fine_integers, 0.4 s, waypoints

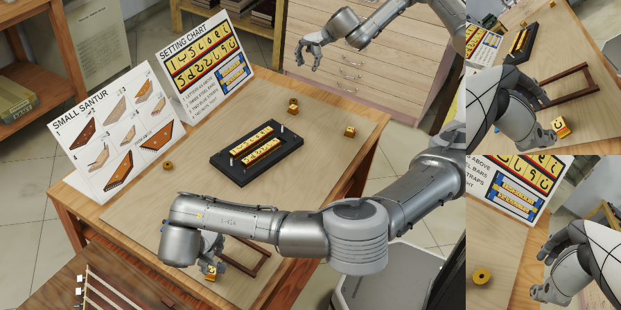R 623 -256 963, 0 -1 -100, 96 -29 0, 40, tips 14 23 134, 26 79 135, 7 79 135, -11 43 71. L 512 577 906, 0 0 -100, -20 98 0, 41, tips 14 -22 134, 26 -79 136, 7 -80 135, -11 -43 71. Base. Camera 163 1063 1843, 36 -62 -70, -86 -50 0
62289,-25559,96322,25205,18662,-40,4044,1395,2255,13425,2566,7891,13526,728,7946,13518,-1074,4308,7116,51200,57670,90645,3147,-31221,63,4061,1392,-2240,13432,2605,-7890,13592,679,-7952,13533,-1063,-4340,7125,0,0,0

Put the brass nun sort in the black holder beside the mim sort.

62342,-25583,96296,25205,18662,-45,4055,1377,2291,13402,2564,7924,13523,725,7884,13516,-1076,4331,7087,51193,57958,89197,3389,-31185,-31,4074,1388,-2175,13430,2561,-7958,13588,676,-7976,13529,-1068,-4402,7057,-7,10,4
